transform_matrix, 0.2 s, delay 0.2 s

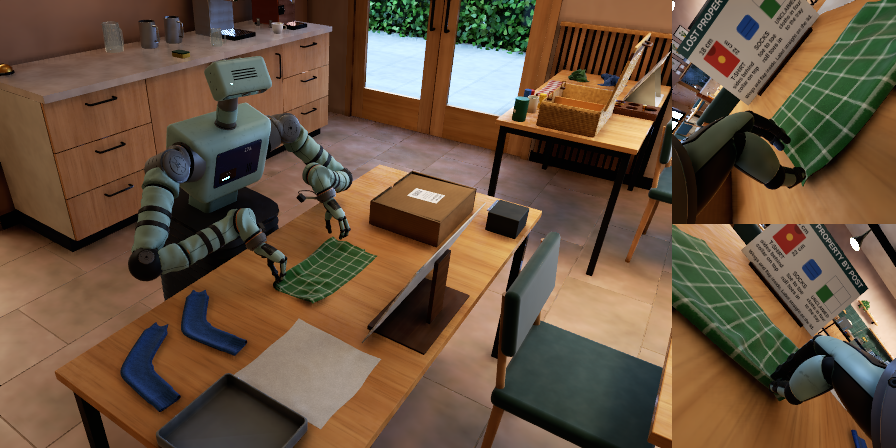R 452 -133 29, 18 1 -98, 97 15 18, 0, tips 12 29 104, 18 39 104, 3 39 105. L 426 155 43, 1 0 -100, -100 -1 -1, 36, tips 13 -15 104, 18 -64 105, 4 -64 105. Base. Camera 1395 -1038 968, -55 67 -50, 77 64 2
right matrix: -0.152 0.972 0.178 0.452 0.988 0.152 0.013 -0.133 -0.014 0.178 -0.984 0.029; gripper: 0.000; thumb: 0.012 0.029 0.104; index: 0.018 0.039 0.104; middle: 0.003 0.039 0.105
left matrix: 0.008 -1.000 0.009 0.426 -1.000 -0.008 0.000 0.155 0.000 -0.009 -1.000 0.043; gripper: 0.036; thumb: 0.013 -0.015 0.104; index: 0.018 -0.064 0.105; middle: 0.004 -0.064 0.105
base: 0.000 0.000 0.000

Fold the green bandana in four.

right thumb: 0.017 0.062 0.087; index: 0.015 0.017 0.090; middle: 0.005 0.026 0.097
left matrix: 0.009 -1.000 0.004 0.425 -1.000 -0.009 0.000 0.155 0.000 -0.004 -1.000 0.047; gripper: 0.037; thumb: 0.013 -0.014 0.104; index: 0.018 -0.063 0.105
